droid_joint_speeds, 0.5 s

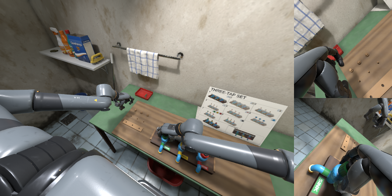R joints 69 45 -96 117 59 -30 9, 412 71 107, 1 1 -100, 5 100 1, 42, tips 17 18 123, 26 76 125, 6 76 124, -13 40 67. L joints -41 97 8 128 47 -28 46, 456 388 182, 1 0 -100, -99 16 -1, 22, tips 17 -19 107, 26 -73 109, 6 -44 74, -13 -40 66. Torso joints 745. Base. Camera 122 41 704, 63 35 -70, 48 -88 0

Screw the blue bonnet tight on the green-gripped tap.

[-0.57, -0.04, 0.31, 0.12, -1.04, -0.58, 1.14, 0.77, 0.002, 0.026, -0.005, -0.003, -0.015, -0.003, 0.000, -0.014, -0.003, 0.000, 0.000, -0.004, -0.01, 0.00, 0.02, 0.00, 0.01, 0.00, -0.01, 0.77, 0.000, 0.000, 0.000, 0.000, 0.000, 0.000, 0.000, 0.000, 0.000, 0.000, 0.000, 0.000, -0.001, 0.000, 0.000, 0.000]
